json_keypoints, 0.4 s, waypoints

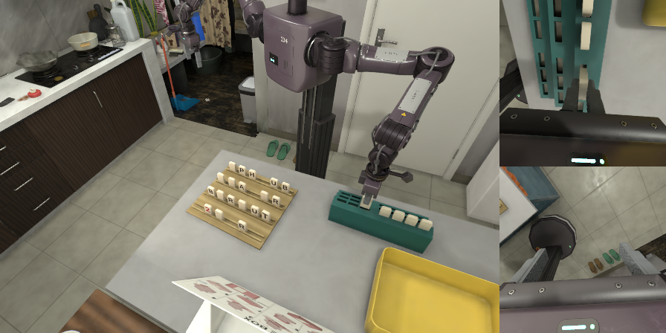R 353 -369 390, 0 0 -100, 0 -100 0, 110. L 175 558 146, 0 0 -100, 89 46 0, 11. Base. Camera 826 894 943, -36 -63 -69, -83 55 -6
{"right": {"points": [353.7, -369.5, 510.2, 353.6, -304.5, 390.2, 353.4, -434.5, 390.2]}, "left": {"points": [174.5, 558.3, 266.2, 188.5, 564.9, 146.2, 161.1, 550.8, 146.1]}, "base": [0.0, 0.0, 0.000]}

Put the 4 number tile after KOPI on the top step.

{"right": {"points": [354.0, -369.6, 509.8, 353.8, -304.5, 389.8, 353.7, -434.5, 389.7]}, "left": {"points": [172.1, 561.5, 264.2, 181.3, 565.6, 144.3, 163.6, 556.2, 144.2]}, "base": [0.1, -0.1, 0.000]}
